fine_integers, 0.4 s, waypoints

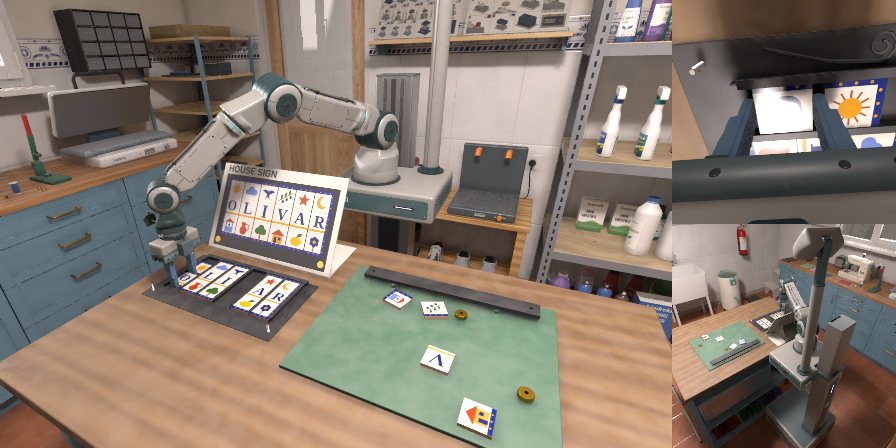R 630 -308 16, 0 0 -100, -100 1 0, 49. Base. Camera 1156 413 531, -80 -42 -43, -45 89 -3
63022,-30760,1636,-22095,22300,-12,4881,0,0,0

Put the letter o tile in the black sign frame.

63032,-30764,1814,-22092,22302,-27,6381,3,1,2
